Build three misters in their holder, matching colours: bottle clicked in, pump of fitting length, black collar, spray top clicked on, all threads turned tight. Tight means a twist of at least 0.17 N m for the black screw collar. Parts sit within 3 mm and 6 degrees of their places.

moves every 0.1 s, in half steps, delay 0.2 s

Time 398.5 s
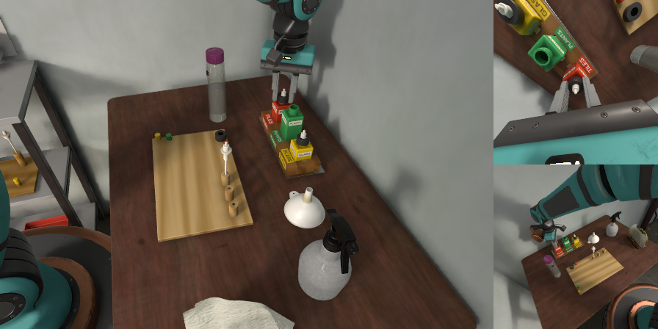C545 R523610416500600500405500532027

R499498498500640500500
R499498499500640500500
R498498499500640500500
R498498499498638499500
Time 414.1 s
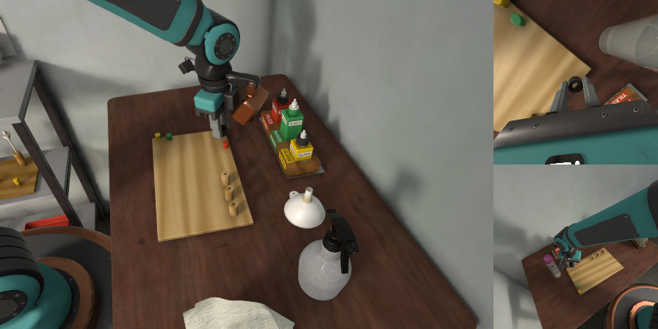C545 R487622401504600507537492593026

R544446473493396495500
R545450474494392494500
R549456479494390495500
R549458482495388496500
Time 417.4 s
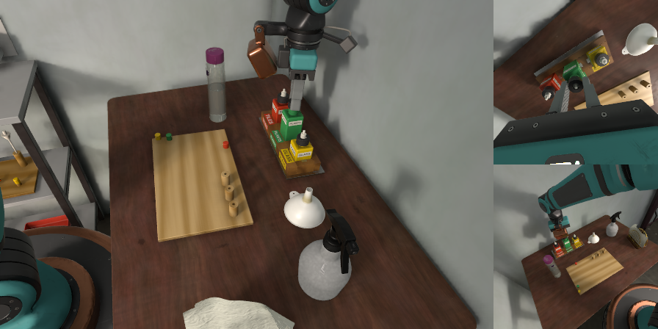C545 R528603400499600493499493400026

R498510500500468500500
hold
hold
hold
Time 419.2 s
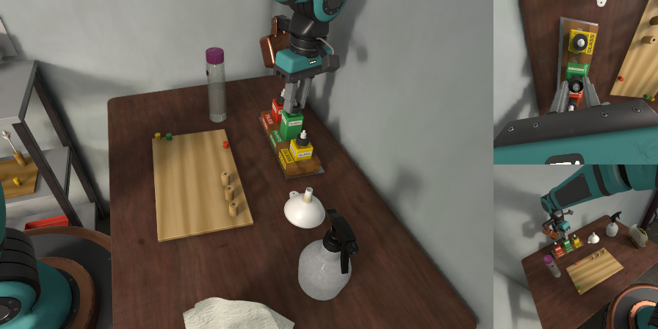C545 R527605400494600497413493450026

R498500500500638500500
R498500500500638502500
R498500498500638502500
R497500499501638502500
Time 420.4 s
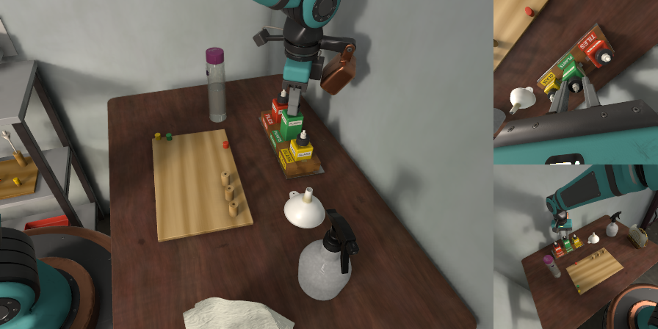C545 R527605400502600506534493594026

R499500498500630497500
R499500499500632497500
R498502499499632497500
R499502497501632498500
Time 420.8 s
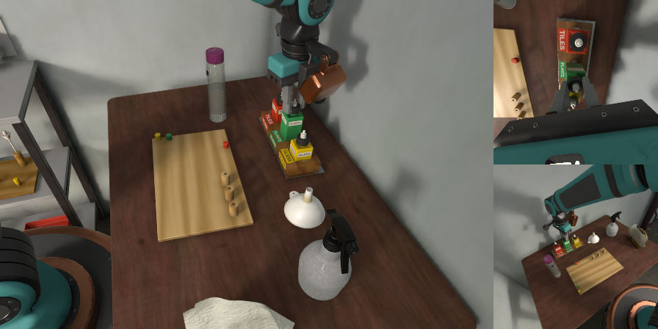C545 R527605400506600503590494543026

R500502498500630498500
R500502498500622500500
R500502498498604499500
R499500498497578499500
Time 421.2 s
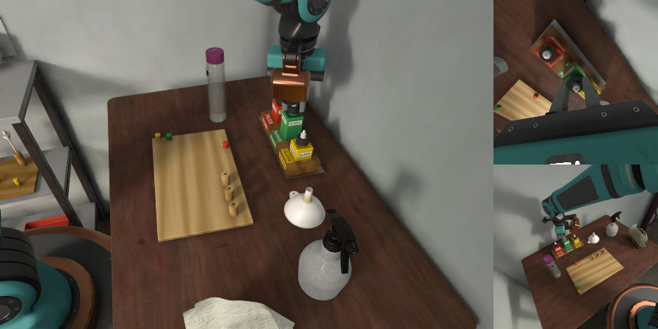C545 R527605400506600498594494467026

R499500498499544498500
hold
hold
hold
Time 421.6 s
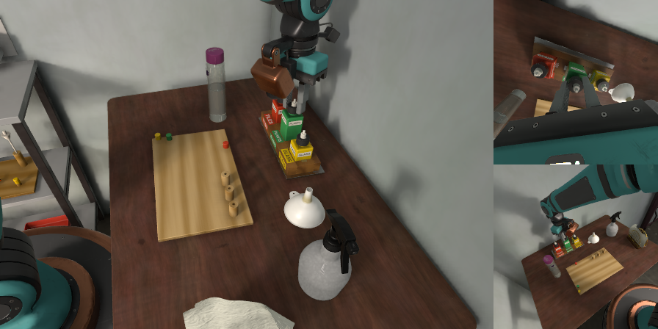C545 R527605400504600496572494431026

hold
R499500499499500499514
hold
R499500499
hold
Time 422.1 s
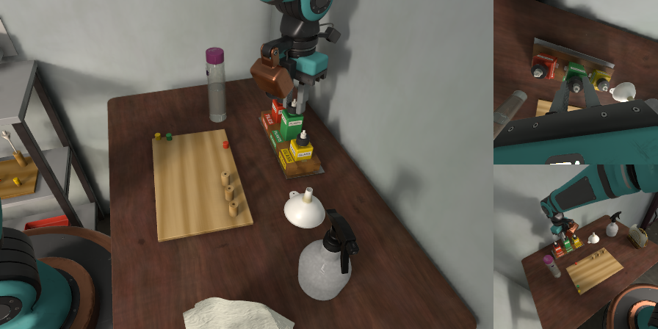C545 R527605400504600496571494430032

R499498499500488503500
R499496499506462509500
R499496499508430511500
R499496498508400509500
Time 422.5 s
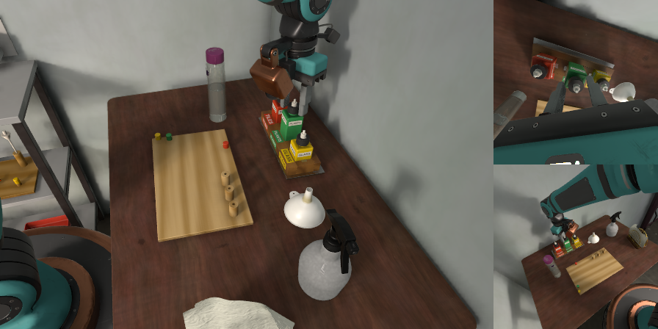C545 R527606400505600495572494431040

R497496499503380505500
R498496501501368502500
R498496500500364500500
R498498500500362500500
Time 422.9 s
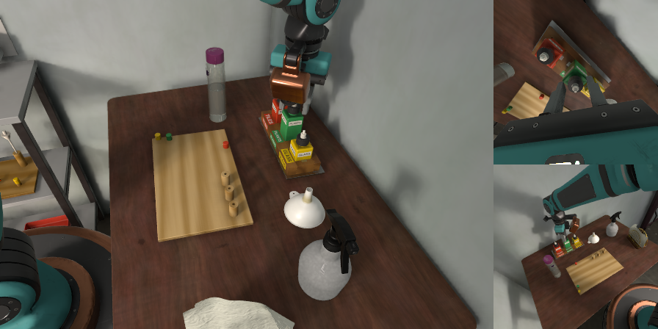C545 R527606400500600500597500475040

R498498500500364498500
R498498499501364498500
R498496499500364500500
R499496499500362500500
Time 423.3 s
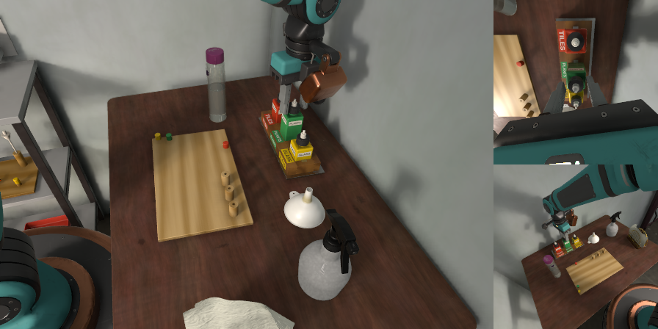C545 R527606400500600500584500554040

R499498498500362500500
R499498498502364499500
R498498498500364500500
R498498500500364500500
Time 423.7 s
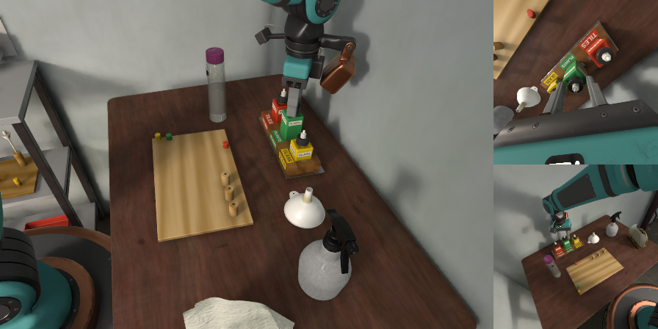C545 R527605400500600500518500598040

R498498500500362500500
R500498500502364501500
R500496497502364501500
R499496499500364500500
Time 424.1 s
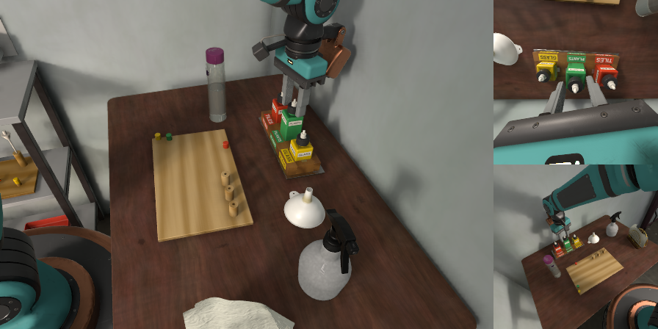C545 R527606400500600500441500581040

R499498498500362500500
R498498501500362500500
R500498500500364500500
R500498500500364500500
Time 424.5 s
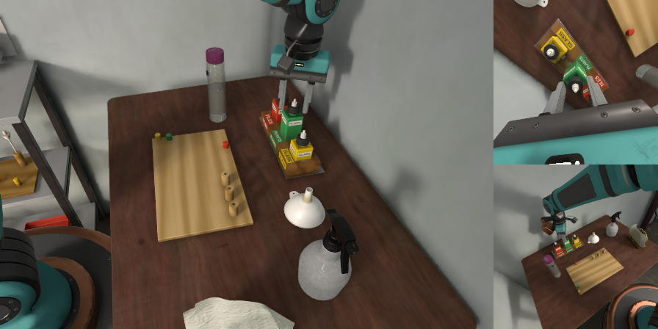C545 R527605400500600500401500512040

R499498498500364500500
R498498499500364500500
R498498499500364500500
R500498500500368500500
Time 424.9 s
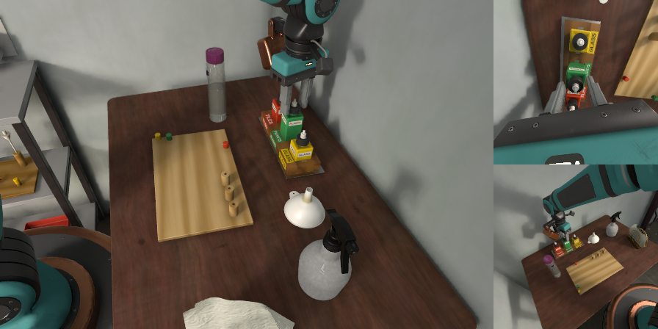C545 R527606400500600500423500436040

R500498500500386500500
R500498500500412500500
R498496500500448500500
R498496498500476500500
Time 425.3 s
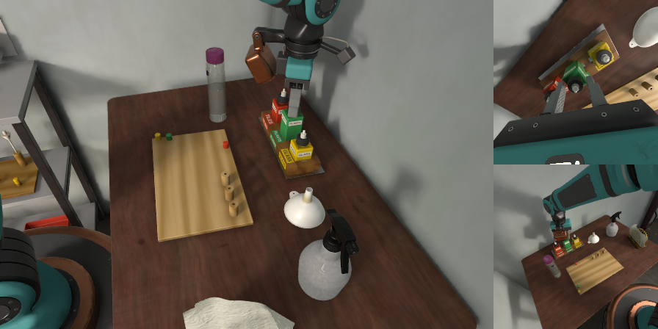C545 R527606400500600500482500402040

hold
hold
R498498500
R498498500500500500486
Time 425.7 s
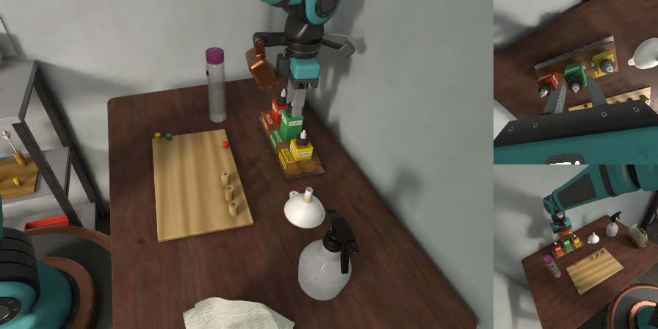C545 R527605400500600500513500401040

hold
hold
hold
hold
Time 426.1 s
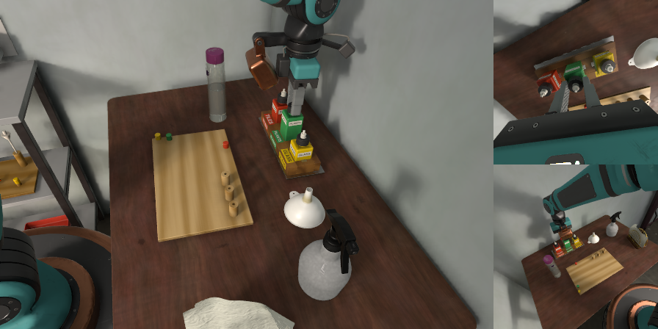C545 R527605400500600500513500401027

R500498500500518500500
R500500500500544500500
R500500500500580500500
R500500500500608500500
R500500498500628500500
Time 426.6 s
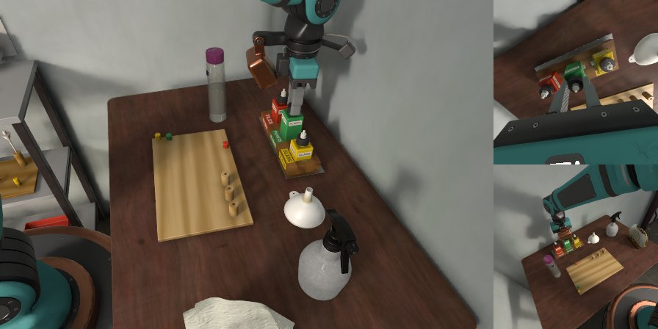C545 R527605400500600500504500400027

R499500498500636500500
R499500498500638500500
R499500498500638500500
R498500499500638500500
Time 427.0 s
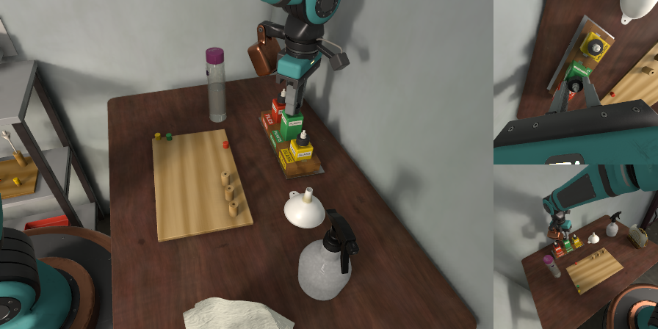C545 R527605400500600500439500421027

R498500499500638500500
R498500499500638500500
R498500498500638498500
R498500498500638498500
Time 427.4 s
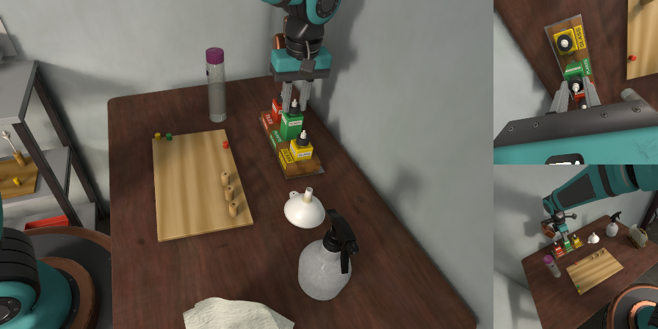C545 R527606400500600500400500490027

R497500499500638500500
R499500498500638500500
R499500499500638500500
R498500499500638500500
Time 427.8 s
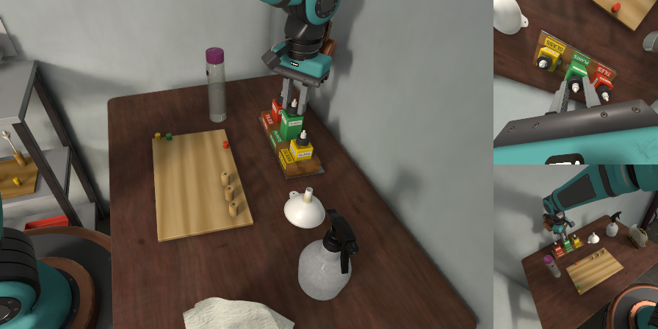C545 R527606400500600500425500566027

R498500499500638500500
R498500500500638500500
R498500500500636500500
R498500498500636500500
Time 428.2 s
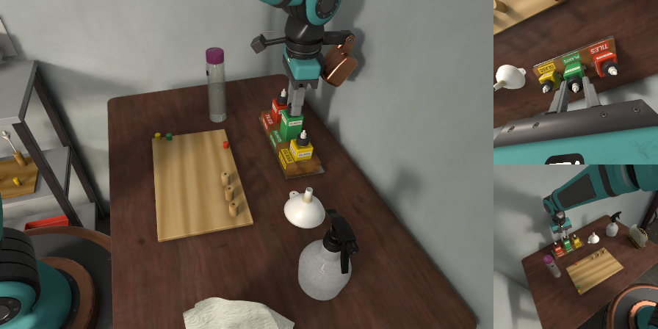C545 R527606400500600500498500600027

R497500499500638500500
R497500499500638500500
R499500499499638501500
R498500499499636502500
